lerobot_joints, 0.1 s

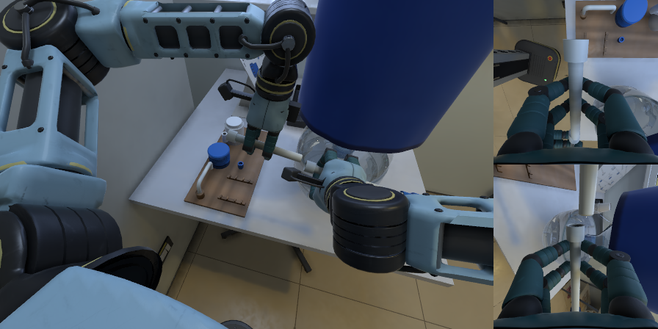R joints 112 15 -105 126 -134 74 -69, 439 77 974, 75 31 -58, 59 8 80, 8, tips 19 -12 130, 19 12 130, -19 11 130, -19 -13 130. L joints 122 52 -106 115 -69 98 77, 400 212 991, -6 10 -99, 95 30 -3, 0, tips 18 4 129, 19 -4 130, -19 -4 130, -19 4 130. Torso joints 613. Base. Head 35 48. Camera 118 48 1312, 55 38 -74, 57 -82 0
{"right_j1.pos": 112.1, "right_j2.pos": 14.8, "right_j3.pos": -104.7, "right_j4.pos": 125.8, "right_j5.pos": -134.4, "right_j6.pos": 73.9, "right_j7.pos": -69.0, "right_grip.pos": 7, "right_thumb_x.pos": 18.7, "right_thumb_y.pos": -12.5, "right_thumb_z.pos": 129.7, "right_index_x.pos": 18.6, "right_index_y.pos": 11.5, "right_index_z.pos": 129.9, "right_middle_x.pos": -18.6, "right_middle_y.pos": 11.0, "right_middle_z.pos": 130.1, "right_ring_x.pos": -18.6, "right_ring_y.pos": -12.6, "right_ring_z.pos": 130.3, "left_j1.pos": 121.9, "left_j2.pos": 52.5, "left_j3.pos": -105.9, "left_j4.pos": 114.6, "left_j5.pos": -68.8, "left_j6.pos": 97.9, "left_j7.pos": 77.3, "left_grip.pos": 0, "left_thumb_x.pos": 18.2, "left_thumb_y.pos": 3.8, "left_thumb_z.pos": 128.5, "left_index_x.pos": 18.6, "left_index_y.pos": -4.2, "left_index_z.pos": 129.8, "left_middle_x.pos": -18.6, "left_middle_y.pos": -4.2, "left_middle_z.pos": 130.2, "left_ring_x.pos": -18.6, "left_ring_y.pos": 3.8, "left_ring_z.pos": 129.8, "t1.pos": 613.3, "forward.pos": 0.0, "left.pos": 0.0, "turn_left.pos": 0.0, "pan.pos": 35.0, "tilt.pos": 47.9}

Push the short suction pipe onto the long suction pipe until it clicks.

{"right_j1.pos": 112.2, "right_j2.pos": 13.9, "right_j3.pos": -104.7, "right_j4.pos": 125.5, "right_j5.pos": -134.4, "right_j6.pos": 74.6, "right_j7.pos": -69.0, "right_grip.pos": 0, "right_thumb_x.pos": 18.7, "right_thumb_y.pos": 14.9, "right_thumb_z.pos": 114.4, "right_index_x.pos": 18.6, "right_index_y.pos": -30.0, "right_index_z.pos": 95.3, "right_middle_x.pos": -18.6, "right_middle_y.pos": -30.6, "right_middle_z.pos": 93.4, "right_ring_x.pos": -18.6, "right_ring_y.pos": 30.3, "right_ring_z.pos": 95.8, "left_j1.pos": 121.8, "left_j2.pos": 52.2, "left_j3.pos": -105.8, "left_j4.pos": 114.4, "left_j5.pos": -68.7, "left_j6.pos": 97.7, "left_j7.pos": 77.3, "left_grip.pos": 0, "left_thumb_x.pos": 18.1, "left_thumb_y.pos": -21.9, "left_thumb_z.pos": 109.8, "left_index_x.pos": 18.6, "left_index_y.pos": 35.3, "left_index_z.pos": 93.4, "left_middle_x.pos": -18.6, "left_middle_y.pos": 36.2, "left_middle_z.pos": 92.0, "left_ring_x.pos": -18.6, "left_ring_y.pos": -35.4, "left_ring_z.pos": 92.7, "t1.pos": 613.3, "forward.pos": -0.1, "left.pos": 0.0, "turn_left.pos": 0.0, "pan.pos": 34.9, "tilt.pos": 48.0}
